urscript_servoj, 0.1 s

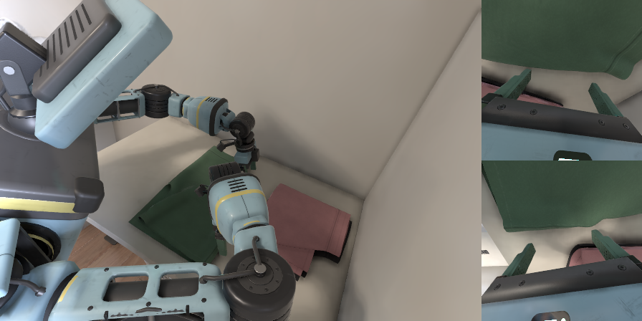R joints 124 28 -102 108 84 -85 -57, 482 -114 888, 12 -11 -99, 67 74 -1, 108. L joints 112 21 -87 69 -96 74 4, 653 94 887, 18 -18 -97, 69 72 0, 110. Torso joints 392. Base. Camera 238 -502 1509, 42 67 -61, 89 -44 13
servoj([2.1618, 0.4872, -1.7845, 1.8892, 1.4710, -1.4777, -0.9959]) # right
rq_move(6) # right
servoj([1.9634, 0.3586, -1.5140, 1.2003, -1.6796, 1.2995, 0.0749]) # left
rq_move(0) # left
set_torso([0.392])
set_base([0.000, 0.000, 0.0000])

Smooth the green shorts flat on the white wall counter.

servoj([2.2064, 0.4967, -1.7436, 1.9009, 1.5180, -1.5220, -1.0030]) # right
servoj([2.0061, 0.3809, -1.4953, 1.2465, -1.6583, 1.3491, 0.0975]) # left
